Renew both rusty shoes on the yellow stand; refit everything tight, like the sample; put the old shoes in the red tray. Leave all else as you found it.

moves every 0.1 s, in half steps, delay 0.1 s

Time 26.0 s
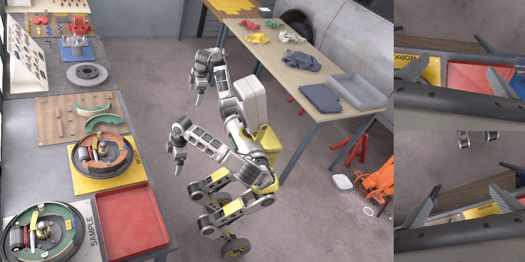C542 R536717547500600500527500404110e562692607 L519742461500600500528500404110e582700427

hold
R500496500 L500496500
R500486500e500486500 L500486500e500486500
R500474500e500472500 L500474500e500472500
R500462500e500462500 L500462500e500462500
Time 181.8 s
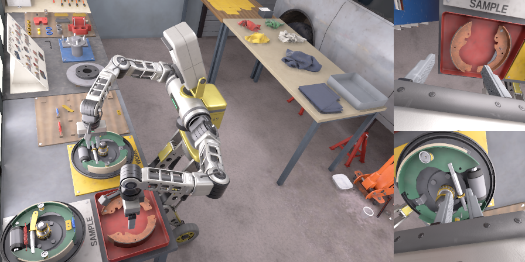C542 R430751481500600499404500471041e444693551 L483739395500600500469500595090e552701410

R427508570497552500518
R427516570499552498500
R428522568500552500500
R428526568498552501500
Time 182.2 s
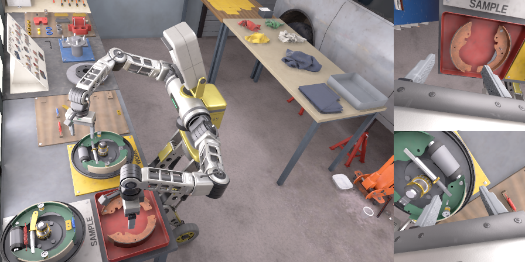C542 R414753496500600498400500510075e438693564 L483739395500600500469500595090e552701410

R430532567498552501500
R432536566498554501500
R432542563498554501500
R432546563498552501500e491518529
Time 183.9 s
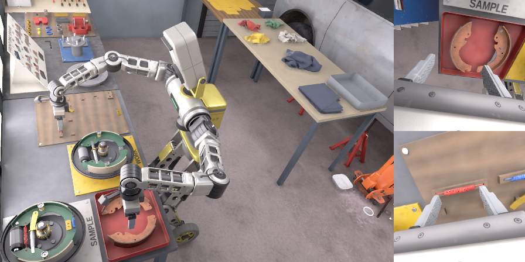C542 R376778533494600498461500592075e432707581 L483739395500600500469500595090e552701410

R499516498
R499526498
R497528500
R500520500
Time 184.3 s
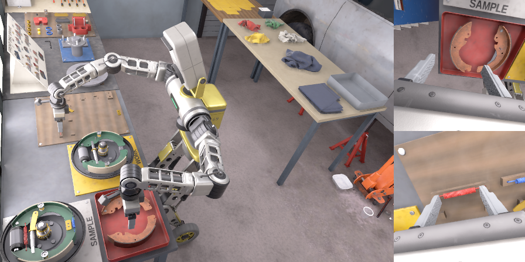C542 R376782532494600498461500592075e432709580 L483739395500600500469500595090e552701410

R500506500
hold
hold
R500500500500500500460
R500500500500500500460
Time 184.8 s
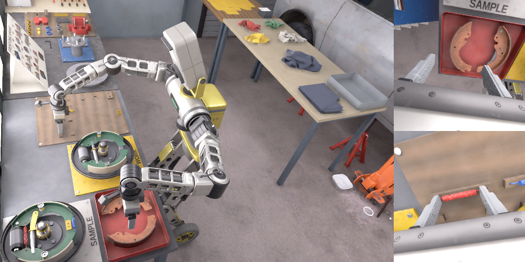C542 R376783532494600498460500592075e432710580 L483739395500600500469500595090e552701410

R500500500500500500460
R500500500500500500490
R500500500500500500490
R500500500500500500490
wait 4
R500492500
R500486500
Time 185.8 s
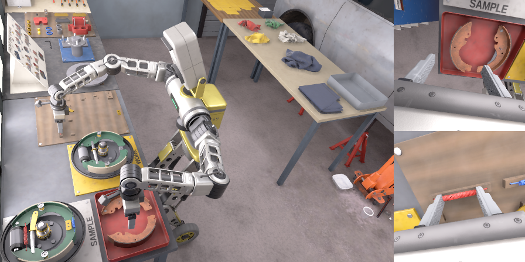C542 R376783532494600498460500592063e432710580 L483739395500600500469500595090e552701410

R503482500
R503478498
R509464491
R518452480
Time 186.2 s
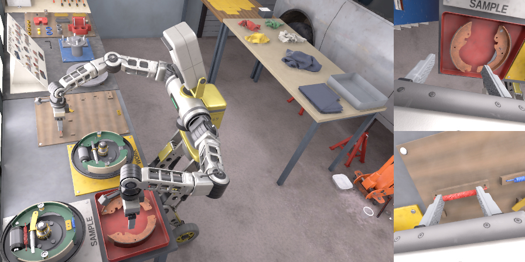C542 R376779532494600498460500592063e432708581 L483739395500600500469500595090e552701410

R538446463500500497500
R555448446
R562450439
R565452436500500497500
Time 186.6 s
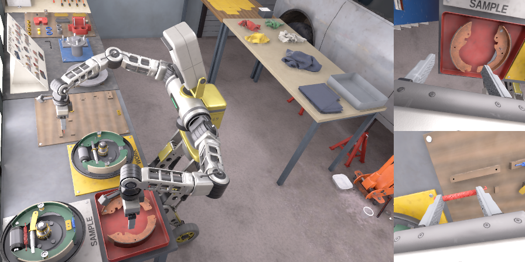C542 R385768523495600498461500592063e433701580 L483739395500600500469500595090e552701410

R565452436502500496500e514464465
R565454436e516464461
R567458435500500497500e516470461
R568464434500500497500
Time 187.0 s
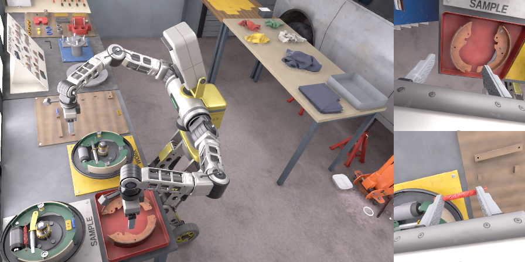C542 R399757509496600499461500592063e436693573 L483739395500600500469500595090e552701410

R570474433502500496500
R572480429
R572486429500500497500
R570494430
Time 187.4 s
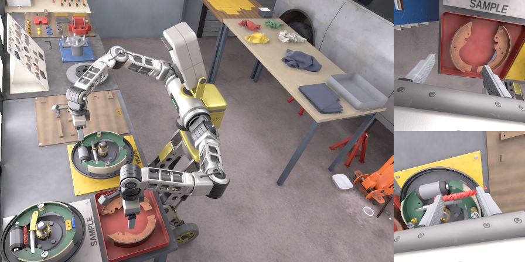C542 R415752494498600500461499592063e440689563 L483739395500600500469500595090e552701410

R559516441500500497500
R545538456
R524548475
R507542493
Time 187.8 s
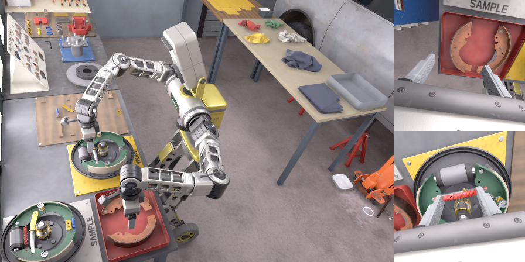C542 R426757482500600500461500592063e444691552 L483739395500600500469500595090e552701410

R500526500
hold
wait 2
R500502500
R501504502
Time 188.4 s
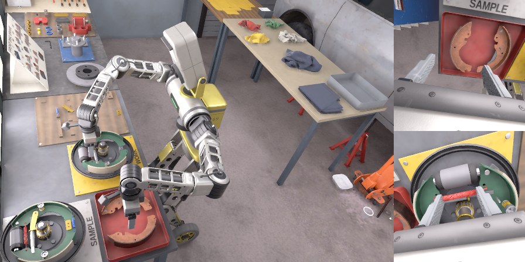C542 R427761482500600500461500592063e444694551 L483739395500600500469500595090e552701410

R501506502
R500508500
R500510500
R500510500
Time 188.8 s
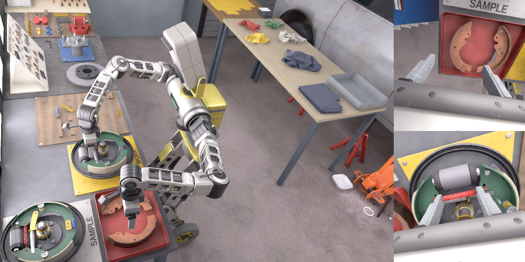C542 R427762482500600500461500592063e443694551 L483739395500600500469500595090e552701410

R500510500
R500510500
R500506500
R500502500
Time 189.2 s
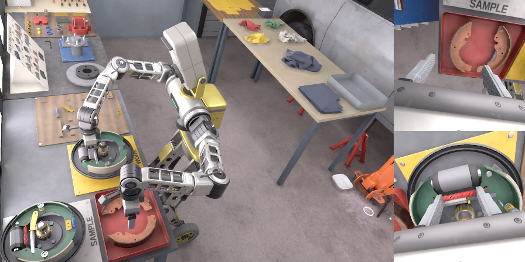C542 R427765482500600500461500592063e443696551 L483739395500600500469500595090e552701410

hold
hold
R500508500
R500514500
R500518500
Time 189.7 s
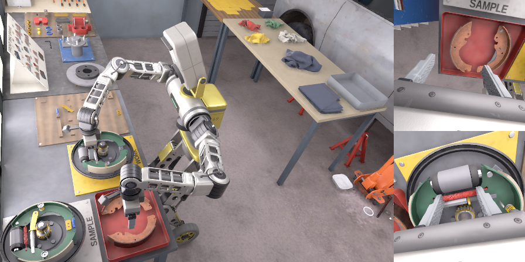C542 R427765482499600500461500592063e443696551 L483739395500600500469500595090e552701410

R500526500
R500532500
R500536500
hold
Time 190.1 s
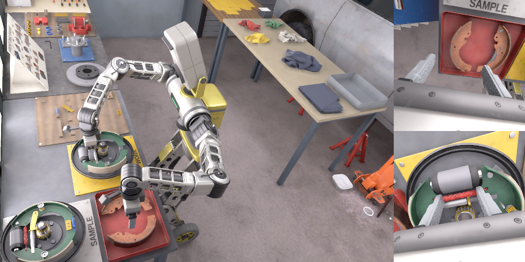C542 R427766482499600499461500592063e443696551 L484739395500600500469500595090e552701410

R501534502
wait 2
R500526500
R500516500
R500508500
R500502500
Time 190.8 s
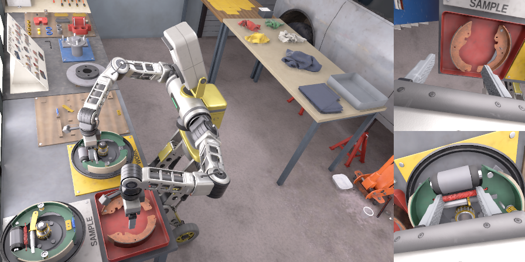C542 R427766482499600500461500592063e443696551 L484739395500600500469500595090e552701410

R500500500
R500500500500500497512
hold
hold
